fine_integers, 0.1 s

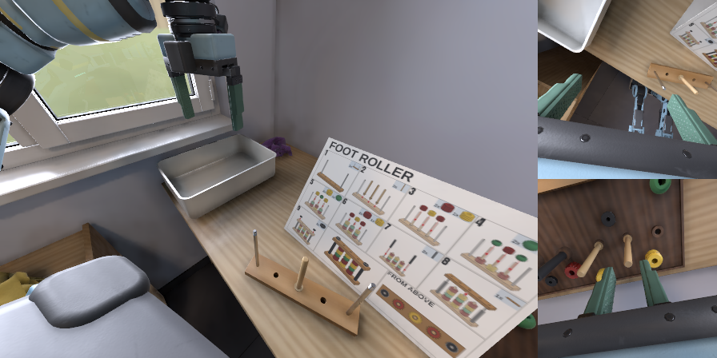R 616 -474 941, 0 0 -100, 34 94 0, 32. L 459 295 1117, 0 0 -100, 0 -100 0, 110. Base. Head 28 39. Camera 215 41 1237, 68 37 -63, 48 -88 0
61598,-47402,94072,5385,30916,49,3200,45854,29540,111662,-31416,-20,-3,11000,0,0,0,4963,6789

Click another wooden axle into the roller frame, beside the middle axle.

61598,-47402,93372,5384,30916,50,3200,45852,29538,111665,-31416,-20,-4,11000,-3,1,0,4963,6789
